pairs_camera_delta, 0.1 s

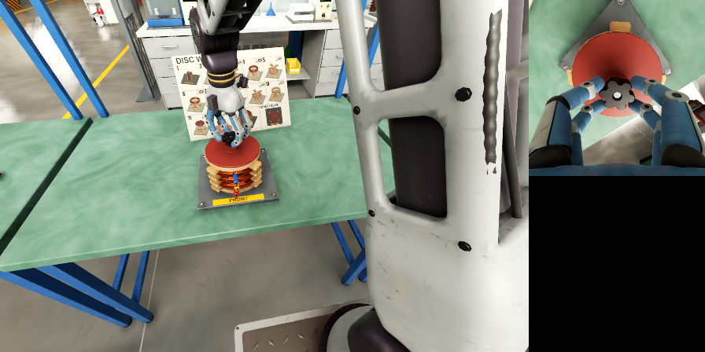R -94 -111 602, 1 69 73, 86 36 -36, 34, tips 19 -24 147, 18 26 146, -18 24 147, -18 -25 146. Base. Camera 1374, 0 -69 -72

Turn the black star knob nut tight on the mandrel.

position x=+1 y=+0 z=+0 rotation rx=+0.0 ry=-20.8 rz=-21.6 grip=+15 thumb thumb_x=+0 thumb_y=-9 thumb_z=+0 index index_x=+0 index_y=+9 index_z=+0 middle middle_x=+0 middle_y=+8 middle_z=+0 ring ring_x=+0 ring_y=-10 ring_z=+0 | base forward=+0 left=+0 turn_left=+0.0
